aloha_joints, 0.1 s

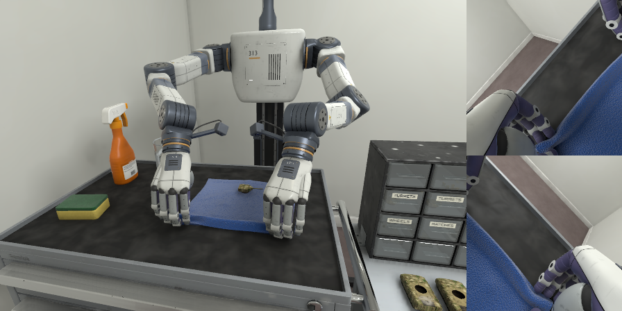R joints 80 18 -95 54 -113 45 -147, 756 -104 16, 0 0 -100, 97 23 0, 19, tips 14 26 124, 21 59 126, 4 61 126, -12 59 122, -28 62 109. L joints 61 10 -45 51 37 -60 10, 760 96 16, 1 0 -100, -96 29 -1, 13, tips 14 -31 124, 21 -59 126, 4 -59 125, -12 -59 122, -28 -61 109. Torso joints 797. Base. Camera 1203 120 331, -91 -22 -35, -22 97 -4
[1.061, 0.171, -0.793, 0.884, 0.645, -1.053, 0.179, 0.14, 0.014, -0.031, 0.124, 0.021, -0.059, 0.126, 0.004, -0.059, 0.125, -0.012, -0.059, 0.122, -0.028, -0.061, 0.109, 1.396, 0.316, -1.658, 0.937, -1.967, 0.780, -2.562, 0.20, 0.014, 0.026, 0.124, 0.021, 0.059, 0.126, 0.004, 0.061, 0.126, -0.012, 0.059, 0.122, -0.028, 0.062, 0.109, 0.797, 0.000, 0.000, 0.000]

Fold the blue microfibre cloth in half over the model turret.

[1.049, 0.178, -0.795, 0.905, 0.640, -1.060, 0.190, 0.07, 0.015, -0.035, 0.124, 0.021, -0.057, 0.126, 0.004, -0.056, 0.125, -0.012, -0.056, 0.122, -0.028, -0.060, 0.109, 1.392, 0.321, -1.663, 0.950, -1.977, 0.780, -2.547, 0.19, 0.015, 0.026, 0.124, 0.021, 0.057, 0.126, 0.004, 0.060, 0.125, -0.012, 0.054, 0.122, -0.028, 0.056, 0.109, 0.796, 0.000, 0.000, 0.000]
